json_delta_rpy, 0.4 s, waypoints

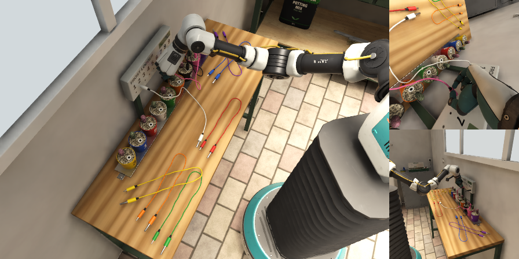R 562 -527 194, 30 -52 -80, 59 76 -27, 1, tips 17 33 108, 19 53 110, 7 45 62, -10 44 56, -22 42 51. Base. Camera 605 250 1064, -10 -50 -86, -98 21 -1

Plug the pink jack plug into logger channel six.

{"arm": {"position": {"x": -1.7, "y": -0.2, "z": 0.0}, "rotation": {"roll": -0.2, "pitch": -0.1, "yaw": 0.2}, "grip": 0.00, "thumb": {"thumb_x": -0.1, "thumb_y": 12.0, "thumb_z": -8.0}, "index": {"index_x": 3.0, "index_y": -14.0, "index_z": -10.0}, "middle": {"middle_x": 0.0, "middle_y": 1.0, "middle_z": -1.0}, "ring": {"ring_x": -1.0, "ring_y": 0.0, "ring_z": -1.0}, "little": {"little_x": 0.0, "little_y": 0.0, "little_z": -1.0}}, "base": {"forward": 0.0, "left": 0.1, "turn_left": 0.0}}
